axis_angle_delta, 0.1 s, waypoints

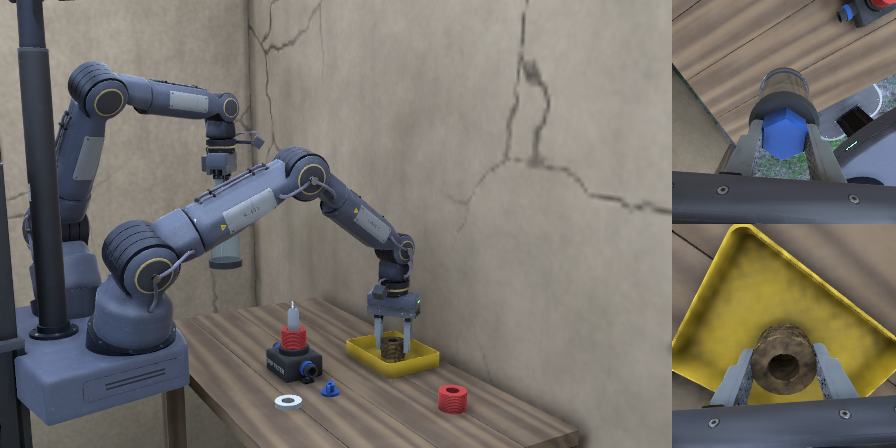R 618 -279 38, 0 0 -100, -48 88 1, 52. L 412 81 341, 0 0 -100, -72 -70 0, 37. Base. Camera -491 -1358 589, 65 74 -18, 75 -66 -1

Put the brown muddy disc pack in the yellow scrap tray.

right position: 0.0 0.0 -0.9; rotation: -0.17 -0.42 0.89 0.5; gripper: 7.2
left position: 0.0 0.0 0.0; gripper: 2.7
base: 0.0 0.1 0.0
